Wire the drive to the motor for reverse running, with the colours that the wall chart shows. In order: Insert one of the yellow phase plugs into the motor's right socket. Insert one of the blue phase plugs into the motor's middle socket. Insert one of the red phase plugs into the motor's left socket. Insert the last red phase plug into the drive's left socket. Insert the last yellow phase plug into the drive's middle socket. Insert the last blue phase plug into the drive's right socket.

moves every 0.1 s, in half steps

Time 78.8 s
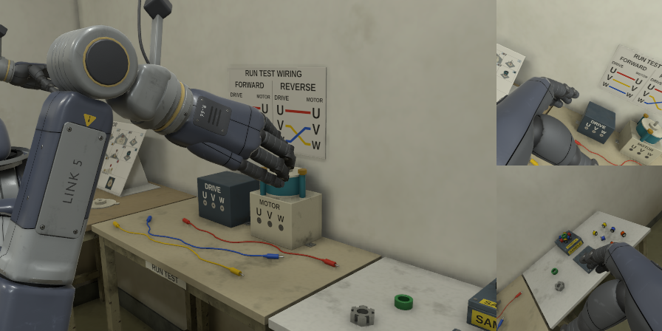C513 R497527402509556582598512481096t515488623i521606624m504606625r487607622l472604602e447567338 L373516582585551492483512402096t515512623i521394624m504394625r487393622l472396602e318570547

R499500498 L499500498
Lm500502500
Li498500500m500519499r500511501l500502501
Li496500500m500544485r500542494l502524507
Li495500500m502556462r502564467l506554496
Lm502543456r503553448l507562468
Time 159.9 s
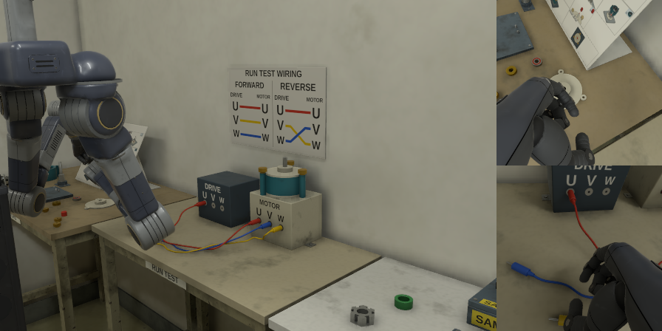C513 R410620603483589541597507525013t517527606i518567608m506543574r490540566l478539560e439593516 L371584657563577507551465421013t517473606i517433608m506456574r490460566l479461560e333596586

R452518472502464484500
R463516478502474488500
R476514484500484494500
R487508490499492498500
R496502495
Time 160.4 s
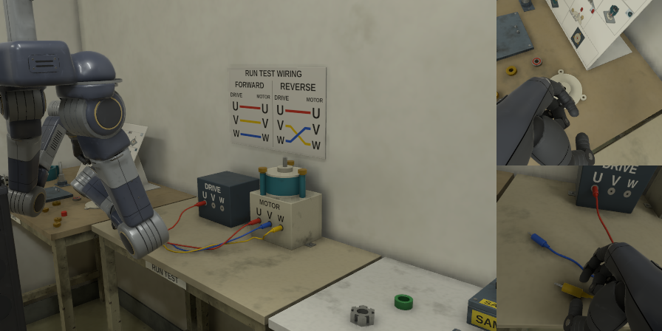C513 R403624599482591538591500542013t517527606i518567608m506543574r490540566l478539560e436595509 L371584657563577507551465421013t517473606i517433608m506456574r490460566l479461560e333596586

hold
hold
R508514503
R516526507502500499500e505500491
R514532507
R509532505
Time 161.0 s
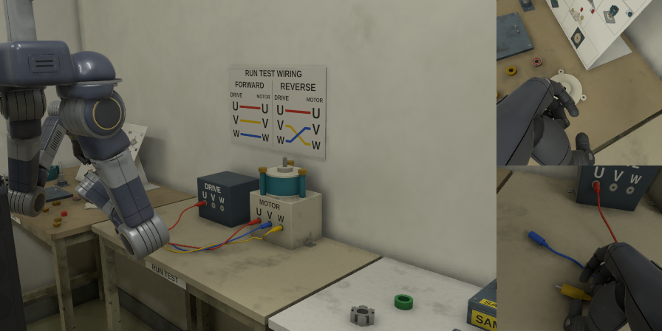C513 R405629600482590539591499542013t517527606i518567608m506543574r490540566l478539560e437595507 L371584657563577507551465421013t517473606i517433608m506456574r490460566l479461560e333596586

R504526500
R502514499
R499506498
hold
Rt500500501
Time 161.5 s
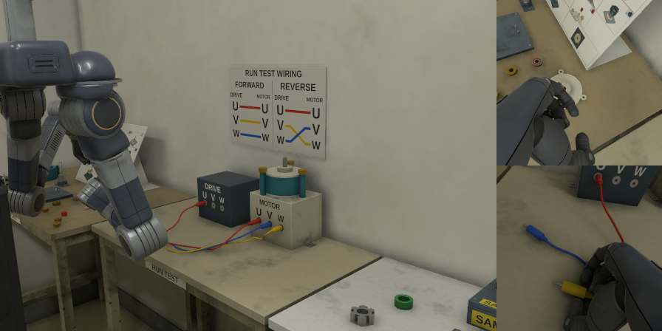C513 R406632601482590539591500542013t518527606i518567607m506543574r490540566l478539560e436596506 L371584657563577507551465421013t517473606i517433608m506456574r490460566l479461560e333596586

hold
Rt500503501i500496500
Rt500504501
R501506497i500495500
R501504497t499504500i500495500
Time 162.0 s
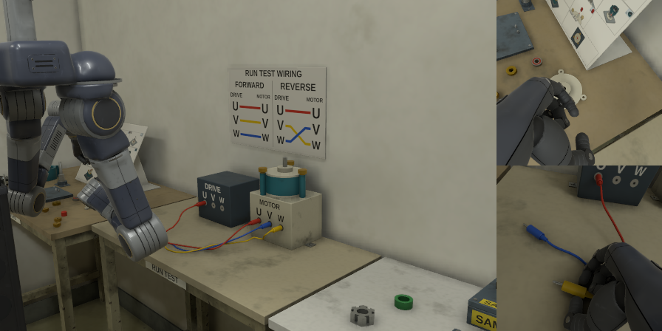C513 R406632601482590539591500542008t518530606i518563607m506543574r490540566l478539560e436596506 L371584657563577507551465421013t517473606i517433608m506456574r490460566l479461560e333596586

hold
Ri501496500
Rt499502501i500496501
Rt499503501i500496501
Rt500502499i501497499
